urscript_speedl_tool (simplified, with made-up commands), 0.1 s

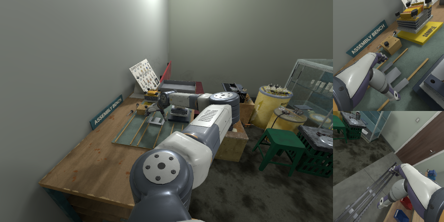R 570 282 -19, 0 100 0, 99 0 12, 96, tips 15 -12 123, 21 106 124, 4 106 125, -13 107 122, -28 104 102. L -62 505 754, 5 99 17, 86 5 -51, 96, tips 15 18 120, 21 -112 121, 4 -112 122, -12 -113 118, -28 -110 98. Base. Head 83 31. Camera 558, 0 52 85, 100 0 0

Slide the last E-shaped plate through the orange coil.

right: speedl(in_tool([0.000, 0.000, 0.000, 0.00, 0.00, 0.00]), a=5)
right: rq_move(0)
right: set_thumb([0.000, 0.000, 0.000])
right: set_index([0.000, 0.000, 0.000])
right: set_middle([0.000, 0.000, 0.000])
right: set_ring([0.000, 0.000, 0.000])
right: set_little([0.000, 0.000, 0.000])
left: speedl(in_tool([0.002, -0.009, 0.021, 0.07, 0.01, -0.21]), a=5)
left: rq_move(0)
left: set_thumb([0.000, 0.000, 0.000])
left: set_index([0.000, 0.000, 0.000])
left: set_middle([0.000, 0.000, 0.000])
left: set_ring([0.000, 0.000, 0.000])
left: set_little([0.000, 0.000, 0.000])
set_base([0.000, 0.000, 0.00])
set_head([0.00, 0.00])
